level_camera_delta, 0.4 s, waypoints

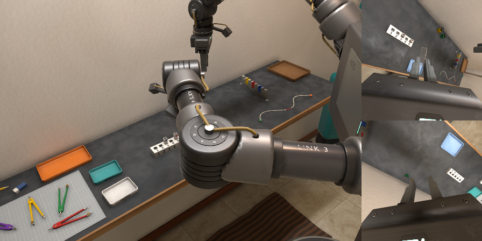R 50 503 1021, 0 100 0, -18 0 -98, 32. L -33 551 799, -2 78 63, 62 -49 62, 12. Camera 752, -4 59 81, 100 8 0

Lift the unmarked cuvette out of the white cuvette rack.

R500500500 L528425515538541482496
